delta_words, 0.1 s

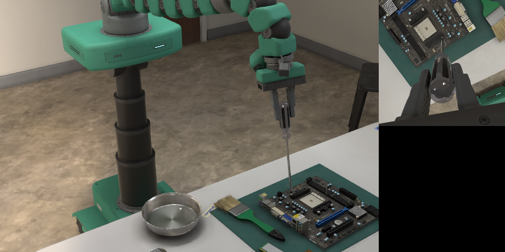R 216 608 1208, 11 98 -16, -97 7 -23, 27. Camera 846, -2 46 89, 100 4 0

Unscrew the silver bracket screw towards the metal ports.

R left 1 up 5 tipaway 2 cw 17 tipright 3 close 27
